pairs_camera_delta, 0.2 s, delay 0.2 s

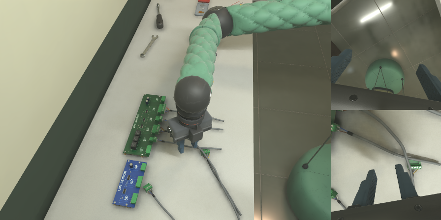R 63 103 830, 0 67 74, 91 -31 28, 33. L 394 224 515, 3 68 73, -56 -60 58, 110. Camera 1532, -2 -68 -73

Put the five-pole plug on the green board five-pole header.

R: position x=+14 y=+15 z=-11 rotation rx=-0.9 ry=+8.8 rz=+7.5 | L: position x=+0 y=+1 z=+0 rotation rx=+0.0 ry=+0.1 rz=+0.0
